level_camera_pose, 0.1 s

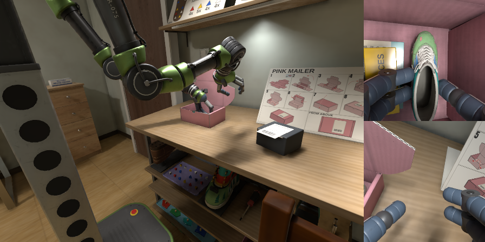R 231 179 800, 50 71 50, 86 -30 -42, 41, tips 0 -30 145, 12 29 147, -12 29 146. L 119 319 902, 40 92 1, 62 -27 -73, 23, tips 0 21 145, 12 -19 146, -12 -20 146. Base. Camera 1147, -3 36 93, 100 9 0
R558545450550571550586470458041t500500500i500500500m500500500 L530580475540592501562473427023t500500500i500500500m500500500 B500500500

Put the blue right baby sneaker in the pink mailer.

L530580475540592501562474427008t500494499i500503499m500503499
